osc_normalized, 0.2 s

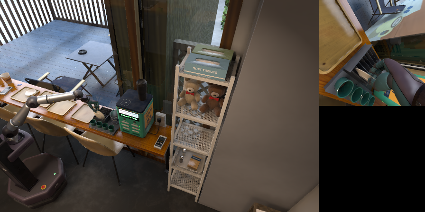R 517 -550 136, -31 -46 -83, 95 -10 -30, 0, tips 15 44 123, 23 58 125, 5 57 124, -10 43 56, -22 42 51. Base. Camera -526 -1589 1474, 68 27 -68, 37 -93 0

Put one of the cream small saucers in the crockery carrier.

[0.003, -0.001, -0.091, 0.000, 0.000, 0.000, 1.00, 0.000, 0.000, 0.000, 0.000, 0.000, 0.000, 0.000, 0.000, 0.000, 0.000, 0.000, 0.000, 0.000, 0.000, 0.000, 0.000, 0.000, 0.000]
